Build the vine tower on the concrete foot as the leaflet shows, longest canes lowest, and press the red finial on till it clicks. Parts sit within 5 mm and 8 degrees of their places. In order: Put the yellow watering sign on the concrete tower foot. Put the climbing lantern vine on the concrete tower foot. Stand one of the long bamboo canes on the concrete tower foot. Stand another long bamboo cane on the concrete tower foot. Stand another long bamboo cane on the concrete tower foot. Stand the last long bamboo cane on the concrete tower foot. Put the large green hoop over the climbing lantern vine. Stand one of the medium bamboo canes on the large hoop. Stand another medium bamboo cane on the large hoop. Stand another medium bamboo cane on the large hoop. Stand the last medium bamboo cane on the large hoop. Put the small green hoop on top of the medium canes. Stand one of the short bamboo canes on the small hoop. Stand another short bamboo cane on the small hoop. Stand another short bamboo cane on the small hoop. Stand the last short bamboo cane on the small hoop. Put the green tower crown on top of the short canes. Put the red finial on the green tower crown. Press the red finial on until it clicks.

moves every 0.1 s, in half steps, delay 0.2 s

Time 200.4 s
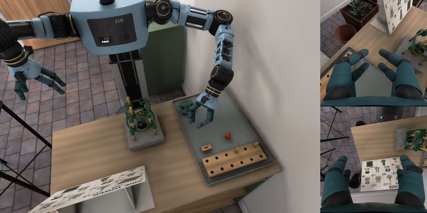C554 R391626362500600500599500517112t519434631i519566631m481566631r481434631e335597407 L531684359457571444419498558022t519519631i519481631m481481631r481519631e562636466

L621550466499452496500
L617550465499450496500
L613552466498450499500
L605560468498450499500
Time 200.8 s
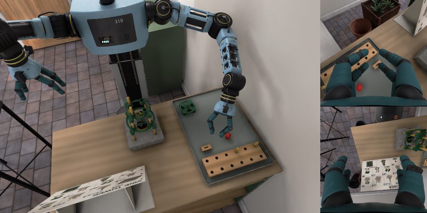C554 R391626362500600500599500517112t519434631i519566631m481566631r481434631e335597407 L553693352474571435406499535022t519519631i519481631m481481631r481519631e561638464

L594568472499452498500
L567576479499462498500
L540580487499476496500
L515576494
